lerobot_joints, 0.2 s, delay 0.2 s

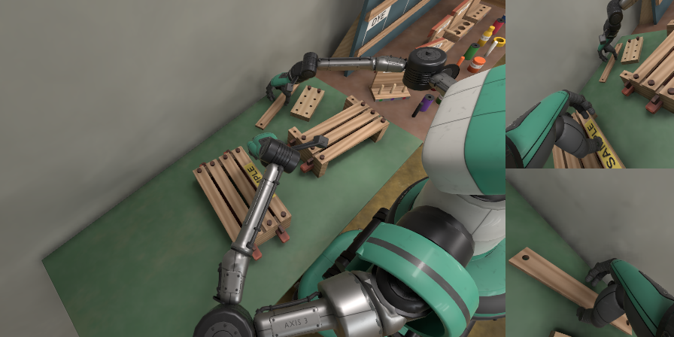R joints 90 35 -90 67 68 -48 28, 699 -178 28, 0 0 -100, 98 21 -1, 48, tips 15 15 124, 24 78 125, 6 78 125, -10 41 66, -22 39 60. L joints 96 66 -75 132 71 -69 44, 452 123 182, 3 -3 -100, -89 44 -4, 42, tips 15 -18 125, 24 -75 125, 6 -75 126, -10 -40 66, -21 -39 60. Torso joints 204. Base. Camera 157 421 828, 41 -32 -85, -69 -72 -6
{"right_j1.pos": 90.4, "right_j2.pos": 35.0, "right_j3.pos": -90.5, "right_j4.pos": 67.3, "right_j5.pos": 68.5, "right_j6.pos": -47.7, "right_j7.pos": 27.7, "right_grip.pos": 50, "right_thumb_x.pos": 14.9, "right_thumb_y.pos": 15.5, "right_thumb_z.pos": 124.4, "right_index_x.pos": 23.9, "right_index_y.pos": 78.3, "right_index_z.pos": 125.2, "right_middle_x.pos": 6.4, "right_middle_y.pos": 78.4, "right_middle_z.pos": 125.3, "right_ring_x.pos": -10.2, "right_ring_y.pos": 40.5, "right_ring_z.pos": 66.1, "right_little_x.pos": -21.6, "right_little_y.pos": 39.1, "right_little_z.pos": 59.7, "left_j1.pos": 95.8, "left_j2.pos": 65.7, "left_j3.pos": -75.0, "left_j4.pos": 132.5, "left_j5.pos": 70.7, "left_j6.pos": -69.1, "left_j7.pos": 43.6, "left_grip.pos": 44, "left_thumb_x.pos": 15.1, "left_thumb_y.pos": -18.1, "left_thumb_z.pos": 124.5, "left_index_x.pos": 24.1, "left_index_y.pos": -75.1, "left_index_z.pos": 125.3, "left_middle_x.pos": 6.0, "left_middle_y.pos": -75.1, "left_middle_z.pos": 125.6, "left_ring_x.pos": -9.8, "left_ring_y.pos": -40.1, "left_ring_z.pos": 66.2, "left_little_x.pos": -21.4, "left_little_y.pos": -38.9, "left_little_z.pos": 59.7, "t1.pos": 203.8, "forward.pos": 0.0, "left.pos": 0.0, "turn_left.pos": 0.0}

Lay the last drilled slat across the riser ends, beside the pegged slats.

{"right_j1.pos": 88.8, "right_j2.pos": 34.5, "right_j3.pos": -90.5, "right_j4.pos": 66.2, "right_j5.pos": 68.1, "right_j6.pos": -46.2, "right_j7.pos": 27.0, "right_grip.pos": 36, "right_thumb_x.pos": 15.0, "right_thumb_y.pos": 22.6, "right_thumb_z.pos": 124.4, "right_index_x.pos": 23.9, "right_index_y.pos": 70.9, "right_index_z.pos": 125.2, "right_middle_x.pos": 6.3, "right_middle_y.pos": 70.9, "right_middle_z.pos": 125.3, "right_ring_x.pos": -10.5, "right_ring_y.pos": 40.6, "right_ring_z.pos": 65.7, "right_little_x.pos": -21.0, "right_little_y.pos": 38.9, "right_little_z.pos": 59.2, "left_j1.pos": 95.8, "left_j2.pos": 65.7, "left_j3.pos": -75.0, "left_j4.pos": 132.4, "left_j5.pos": 70.7, "left_j6.pos": -69.1, "left_j7.pos": 43.6, "left_grip.pos": 44, "left_thumb_x.pos": 15.5, "left_thumb_y.pos": -17.8, "left_thumb_z.pos": 124.5, "left_index_x.pos": 24.1, "left_index_y.pos": -75.0, "left_index_z.pos": 125.3, "left_middle_x.pos": 6.0, "left_middle_y.pos": -74.4, "left_middle_z.pos": 125.6, "left_ring_x.pos": -9.8, "left_ring_y.pos": -40.1, "left_ring_z.pos": 66.0, "left_little_x.pos": -20.7, "left_little_y.pos": -38.9, "left_little_z.pos": 59.6, "t1.pos": 203.7, "forward.pos": 0.0, "left.pos": 0.0, "turn_left.pos": 0.0}
